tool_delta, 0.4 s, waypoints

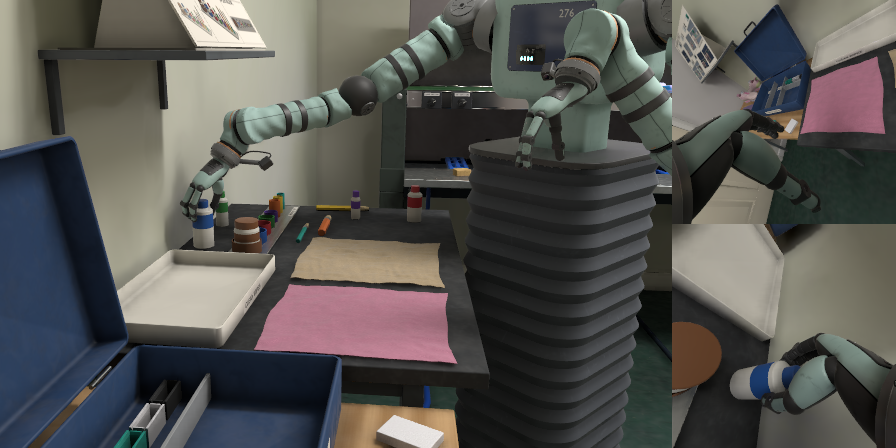R -276 329 1274, -21 96 16, -61 0 -80, 35, tips 13 15 104, 18 64 105, 3 62 105. L 312 156 950, 0 100 0, 77 0 64, 81, tips 13 10 103, 18 -89 104, 3 -90 105. Base. Camera 413, 0 26 96, 100 0 0

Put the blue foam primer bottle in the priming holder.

R505435462504500519485t501519496i500487497m500495499 L501501500500500500500 B500500500
